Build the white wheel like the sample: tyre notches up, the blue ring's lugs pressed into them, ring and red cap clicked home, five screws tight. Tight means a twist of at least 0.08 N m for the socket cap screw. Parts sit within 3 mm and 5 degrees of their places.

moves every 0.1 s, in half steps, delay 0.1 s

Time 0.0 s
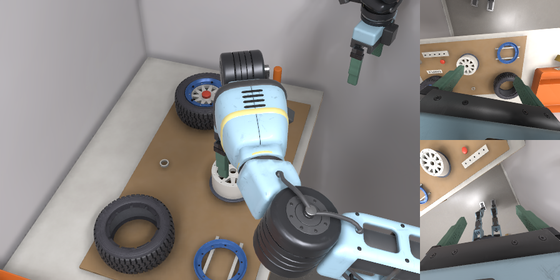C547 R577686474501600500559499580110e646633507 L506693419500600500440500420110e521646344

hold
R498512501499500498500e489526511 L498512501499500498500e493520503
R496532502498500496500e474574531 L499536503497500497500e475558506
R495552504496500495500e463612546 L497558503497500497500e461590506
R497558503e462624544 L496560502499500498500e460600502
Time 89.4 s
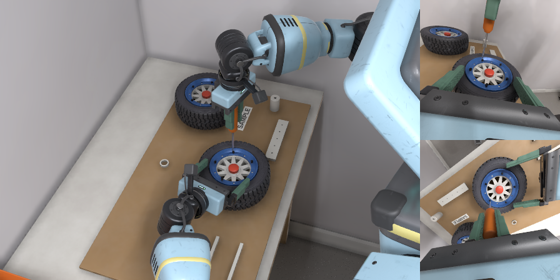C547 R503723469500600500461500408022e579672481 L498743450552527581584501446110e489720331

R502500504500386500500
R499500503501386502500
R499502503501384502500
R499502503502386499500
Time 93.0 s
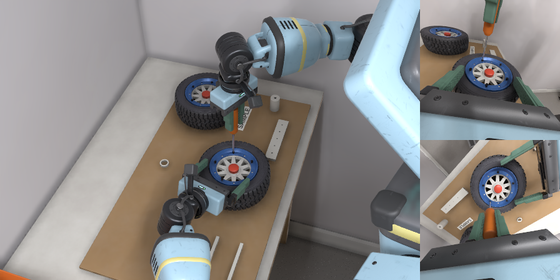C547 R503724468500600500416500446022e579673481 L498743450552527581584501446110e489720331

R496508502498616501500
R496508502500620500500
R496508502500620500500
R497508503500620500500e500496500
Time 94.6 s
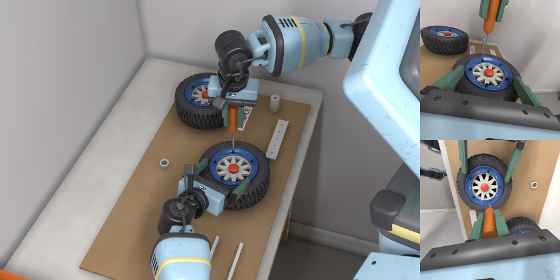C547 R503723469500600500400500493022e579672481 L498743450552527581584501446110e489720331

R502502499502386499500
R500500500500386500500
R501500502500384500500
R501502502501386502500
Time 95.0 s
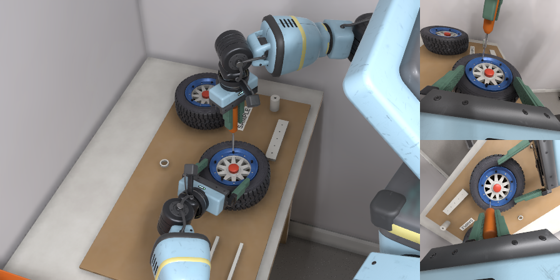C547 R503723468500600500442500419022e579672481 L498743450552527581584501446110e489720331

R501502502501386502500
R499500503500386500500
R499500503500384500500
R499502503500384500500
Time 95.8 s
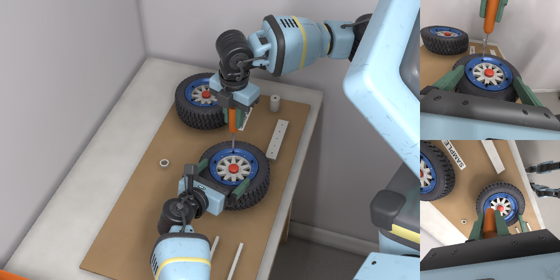C547 R503723469499600500595501468022e580673481 L498743450552527581584501446110e489720331

R499502503500386500500
R498502501500384500500
R496500502502386499500
R496500500502386499500
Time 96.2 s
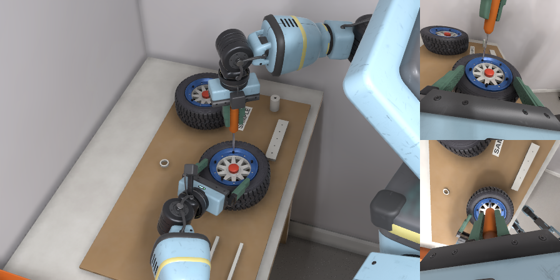C547 R503723469500600500586500552022e579673481 L498743450552527581584501446110e489720331

R497502499500386500500
R498502501500384500500
R498502501501394502500
R500508500500434500500
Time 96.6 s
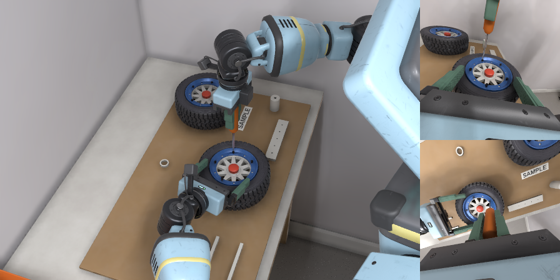C547 R503723469500600500522500598022e579673481 L498743450552527581584501446110e489720331

R500514500500484500500
R498512501500544500500
R499508503500590500500
R499508503499608498500
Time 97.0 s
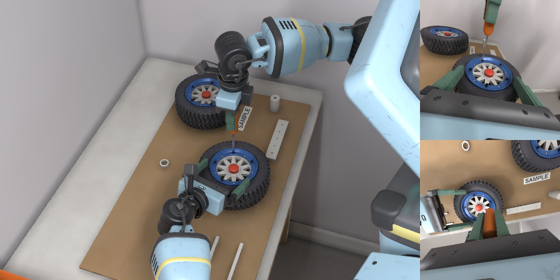C547 R503724469500600500558500581022e579674480 L498743450552527581584501446110e489720331

R502508504499614498500
R501508502500614500500
R501508502500614500500e504498505
R501508502500614500500e503496503
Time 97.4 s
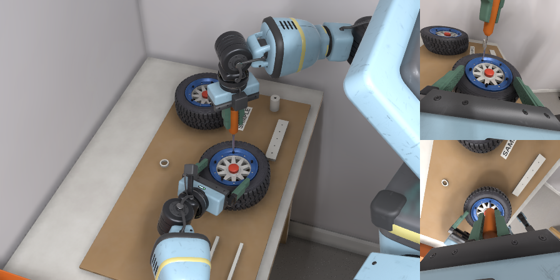C547 R503724469500600500598500520022e579673481 L498743450552526581584501446110e489720331

R501508502500614500500
R501508502499614498500
R500508500497614499500
R500508500500614500500
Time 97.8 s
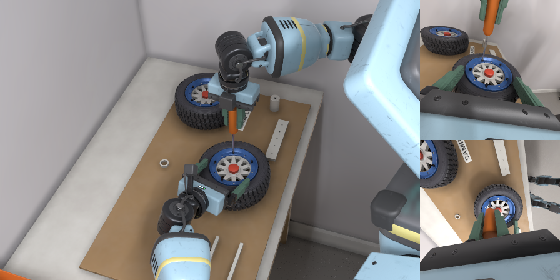C547 R503724469500600500573500431022e579673481 L498743450552526581584501446110e489720331

R499508498500616500500
R499508498500612500500
R499508498500612500500
R497508499498614501500
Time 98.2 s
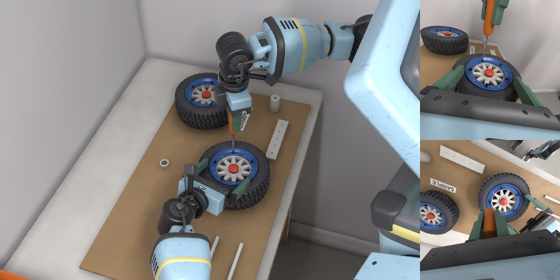C547 R504724469500600500506500400022e579673481 L498743450552526581584501446110e489720331

R498508501498612501500
R497508499498614501500
R496508500499614498500
R496508500499614498500
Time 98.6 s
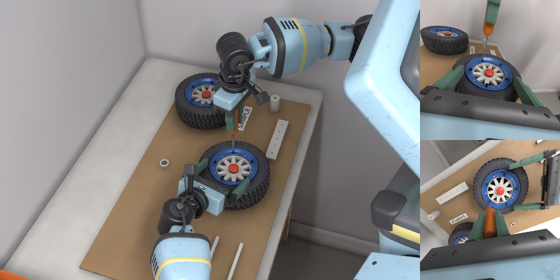C547 R503724468500600500430500429022e579673481 L498743450552527581584501446110e489720331

R496508502500618500500
R496508502500618500500
R496508502500618500500
R496508502500618500500
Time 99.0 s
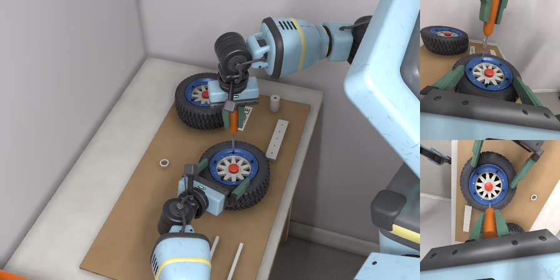C547 R503724468500600500401500510022e579673480 L498743450552527581584501446110e489720331

R497508503500618500500
R497506503500608500500
R499506503500564500500e503496501
R499506503500522500500
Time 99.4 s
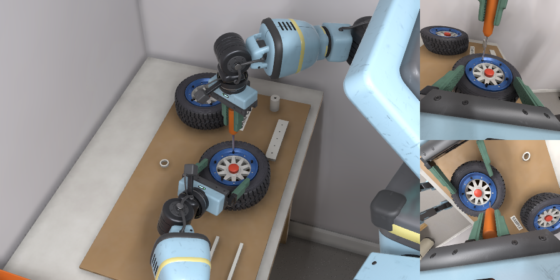C547 R503724468500600500431500573022e579673480 L498743450552527581584501446110e489720331

hold
hold
R499498503500488500500
R499492503500472500500
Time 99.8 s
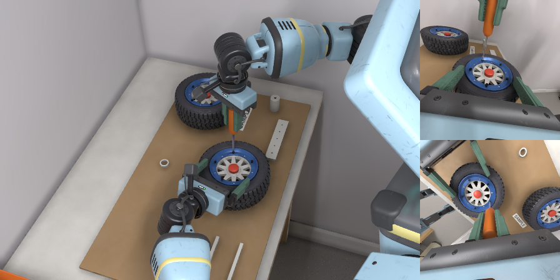C547 R503724469500600500430501571022e579673480 L498743450552526581584501446110e489720331

R500490500501438502500
R500496500501404502500
R500500500500388500500
R500502500502384499500
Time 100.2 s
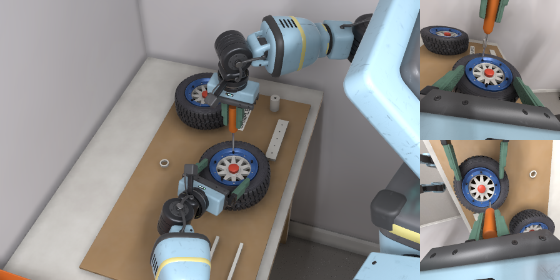C547 R503723468500600500400500504022e579672480 L498743450552527581584501446110e489720331

R500500500503384501500
R503500501501384502500
R503500501500386500500
R501502502500386500500
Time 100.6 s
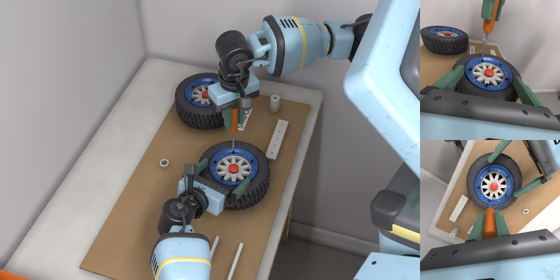C547 R503723469500600500425500434022e579672481 L498743450552527581584501446110e489720331

R498502501500386500500
R501502502500386500500
R501502502500384500500
R499502503501384502500
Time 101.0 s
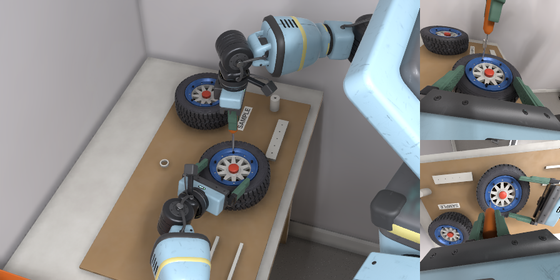C547 R504723469500600499503499400022e579673481 L498743450552527581584501446110e489720331

R499500503501384502500
R499500503502384499500
R499502503502386499500
R498502501500386500500
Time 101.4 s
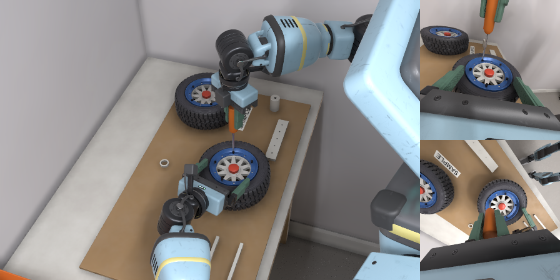C547 R503723469500600500579500439022e579673481 L498743450552527581584501446110e489720331

R499502503500386500500
R498500501500386500500
R496500502500384500500
R496500502501386502500
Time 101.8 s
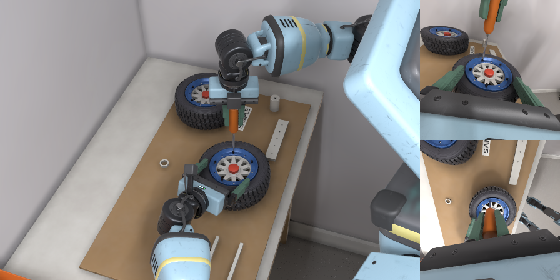C547 R503723469500600500598500522022e579673481 L498743450552527581584501446110e489720331

R498502501501384502500
R498502501502386499500
R497500499502386499500
R497502499500394500500
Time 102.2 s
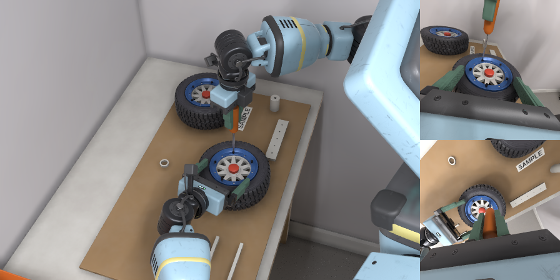C547 R503723469500600500536500593022e579673480 L498743450552527581584501446110e489720331

R498508501500434500500
R498514501500486500500
R501512502500542500500
R502508504500590500500
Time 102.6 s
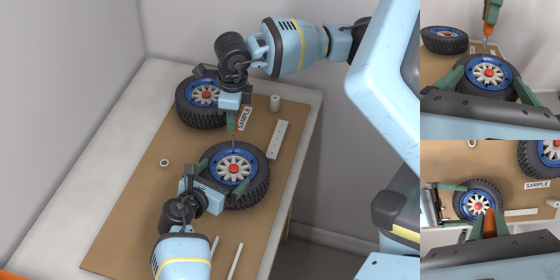C547 R503724469500600500540500592022e579674480 L498743450552527581584501446110e489720331

R502506504500610500500
R501506502499614498500
R501506502499614498500
R501506502499614498500
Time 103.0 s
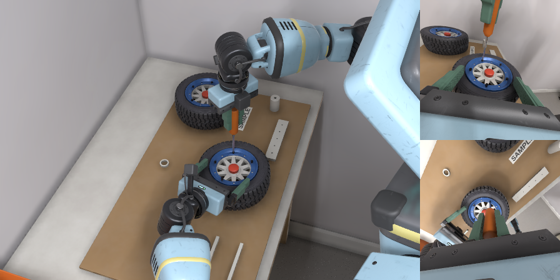C547 R503724469500600500592500540022e579674481 L498743450552526581584501446110e489720331

R501506502500614500500
R501506502500614500500e503496503
R501506502498614501500
R500506500498612501500
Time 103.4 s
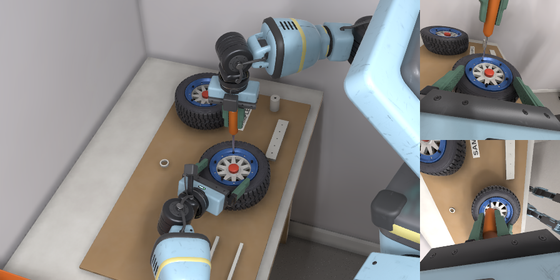C547 R503724469500600500585500448022e579673481 L498743450552526581584501446110e489720331

R500506500499612498500
R499506498499612498500
R499506498500614500500
R499506498500614500500
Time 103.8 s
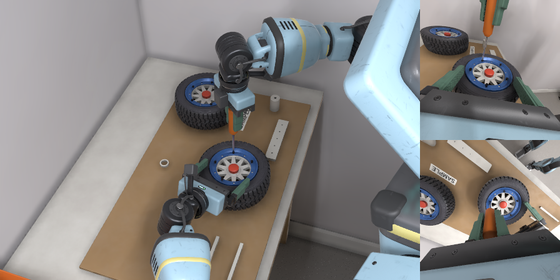C547 R504724469500600500528500404022e579673481 L498743450552526581584501446110e489720331

R497506499498614501500
R497506499500614500500
R497506499500614500500
R497506499500614500500
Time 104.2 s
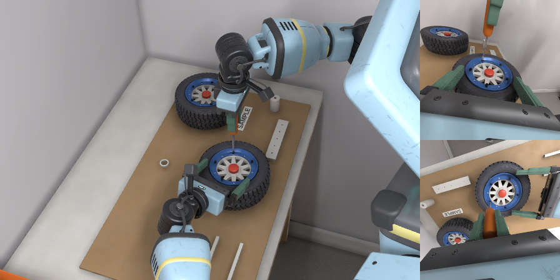C547 R503724468500600500446500416022e579674481 L498743450552526581584501446110e489720331

R496506502498614501500
R496506502498616501500
R496506502500620500500
R496506502500620500500
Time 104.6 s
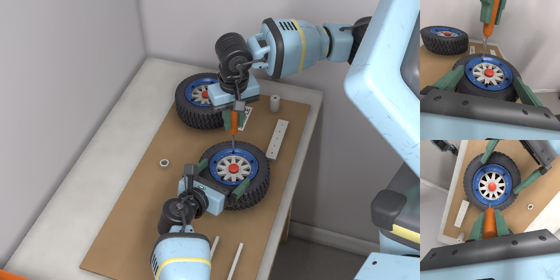C547 R503724468500600500400500499022e579674480 L498743450552527581584501446110e489720331

R496506502500618500500
R497506503500618500500
R497506503500608500500
R497506503500566500500
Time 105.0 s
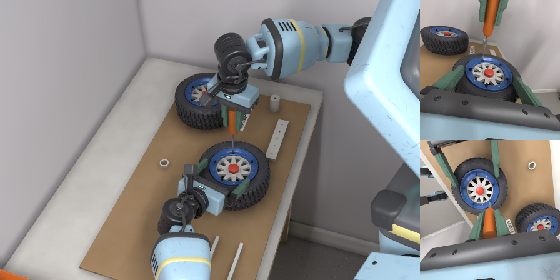C547 R503724468500600500425500567022e579674480 L498743450552527581584501446110e489720331

R499506503500524500500
hold
hold
R499498503500490500500
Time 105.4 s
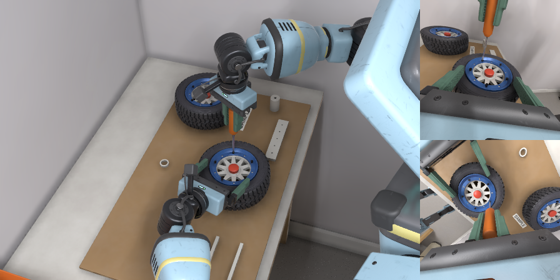C547 R503724468500600500432500574022e579674480 L498743450552527581584501446110e489720331

R499492503500472500500
R498490501501436502500
R500496500501404502500
R502500499502388499500
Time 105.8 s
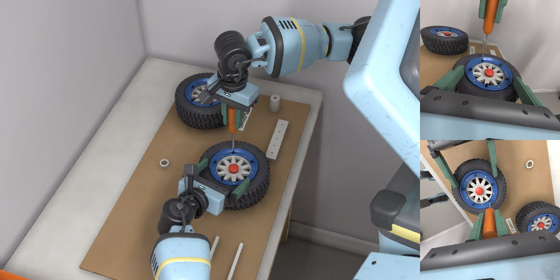C547 R503723469500600500403500526022e579673481 L498743450552527581584501446110e489720331

R502502499502386499500
R500500500500384500500
R501500502500384500500
R501502502501384502500
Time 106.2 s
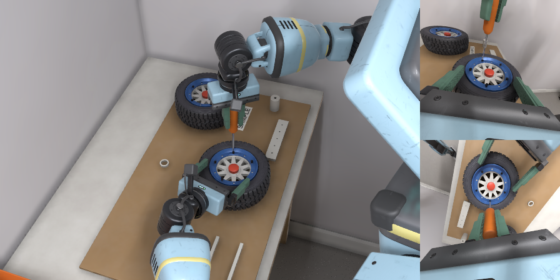C547 R503723468500600500419500442022e579673481 L498743450552527581584501446110e489720331

R501502502501386502500
R501502502500386500500
R501500502500386500500
R499500503500384500500
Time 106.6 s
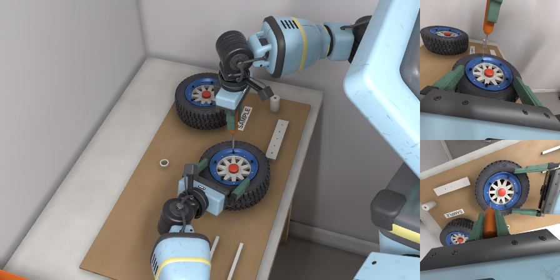C547 R504723469500600500482500402022e579674481 L498743450552527581584501446110e489720331

R499500503500386500500
R498502501501386502500
R498502501501386502500
R499500503502386499500
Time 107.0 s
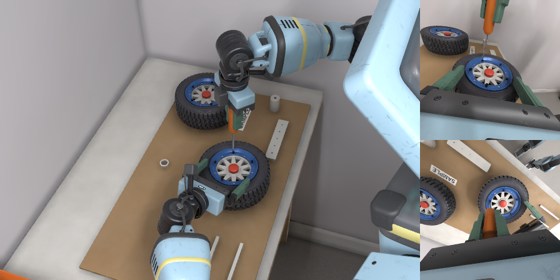C547 R503723469500600500564500423022e580674481 L498743450552527581584501446110e489720331

R499500503502386499500
R498500501500384500500
R496502502500384500500
R496502502500386500500
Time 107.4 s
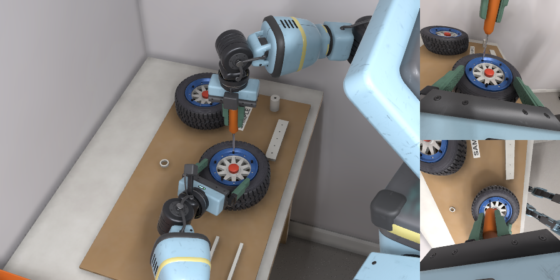C547 R503723469500600500600500501022e579674481 L498743450552527581584501446110e489720331

R498502501501386502500
R498500501501386502500
R498500501502384499500
R497500499502384499500
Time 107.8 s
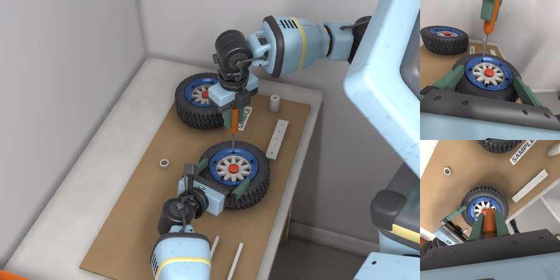C547 R503723469500600500555500583022e579674481 L498743450552527581584501446110e489720331

R497502499500394500500
R498510501500434500500
R499518503500482500500
R501514502500534500500
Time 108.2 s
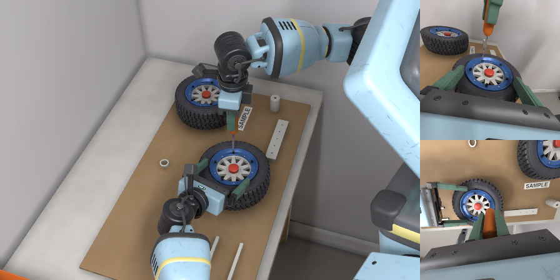C547 R503724469500600500523500597022e579674480 L498743450552527581584501446110e489720331

R499512503500568500500
R499512503500552500500
hold
hold
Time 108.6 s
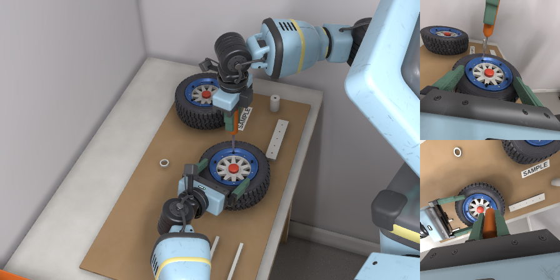C547 R503724469500600500550500587022e579674480 L498743450552526581584501446110e489720331

hold
R499510503500544500509
R502510504500588500500
R502510504500602500500
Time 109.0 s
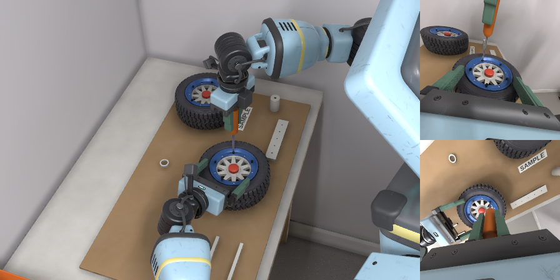C547 R503724469500600500581500559022e579674481 L498743450552526582584501446110e489720331

R501510502497598499500e502498504
R501510502499562498500e501498502
R500510500500524500500e500502500
hold
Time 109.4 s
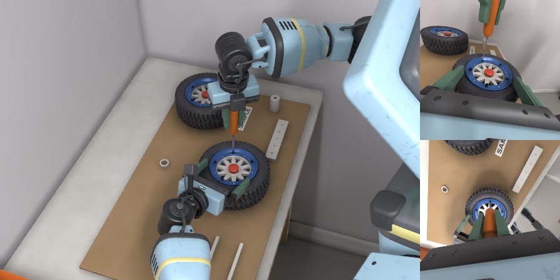C547 R503724469500600500597500526023e579674481 L498743450552526581584501446110e489720331

hold
R501510502499548498500
R501510502499590498500
R500510500499570498500
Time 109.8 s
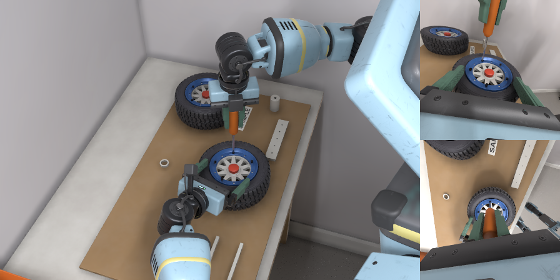C547 R503725469500600500599500487023e579674481 L498743450552526581584501446110e489720331

R500510500500526500500
hold
hold
R500510500499548498500
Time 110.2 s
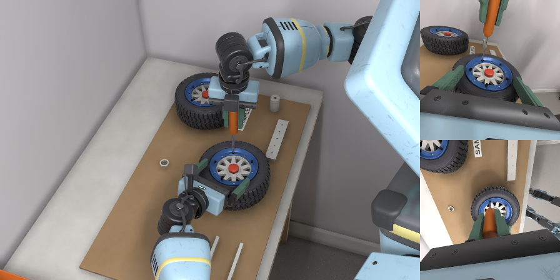C547 R503725469500600500598500482023e579674481 L498743450552527581584501446110e489720331

R500510500499590498500
R500510500500568500500
R500510500498528501500
hold
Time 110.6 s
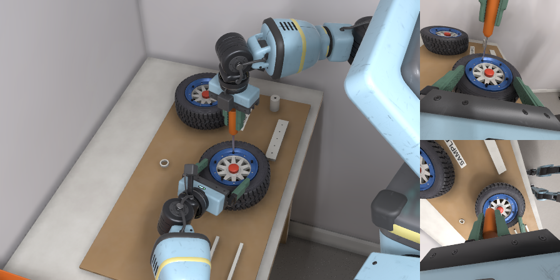C547 R503725469500600500581500441023e579674481 L498743450552527581584501446110e489720331

hold
R500510500500548500500
R499510498500590500500
R500510500500568500500
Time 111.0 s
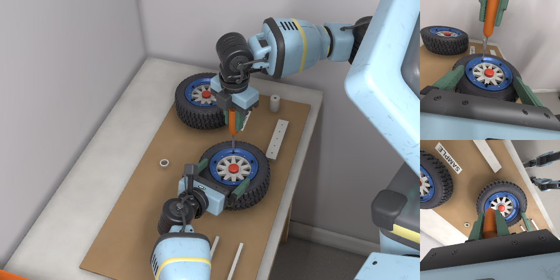C547 R504725469500600500552500415023e579674481 L498743450552527581584501446110e489720331

R498510501500528500500
hold
hold
R500510500500548500500
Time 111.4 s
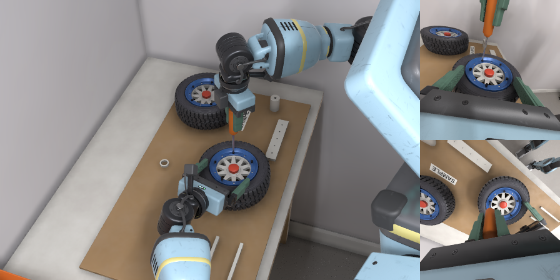C547 R503725469500600500543500410023e579674481 L498743450552527581584501446110e489720331

R500510500498590501500
R498510501498570501500
R498510501499528498500
hold
